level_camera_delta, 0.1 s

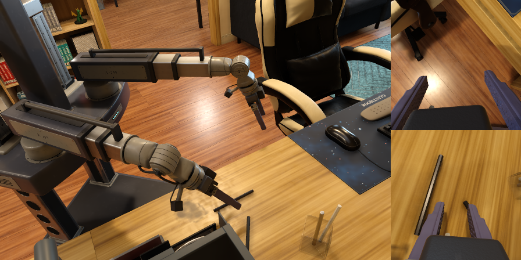R 20 673 488, 63 78 -1, 54 -45 -71, 32. L 175 713 887, 33 94 -7, -14 -3 -99, 80. Camera 721, -8 64 77, 99 12 0

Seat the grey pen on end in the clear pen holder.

R489499506520506500500 L500500500
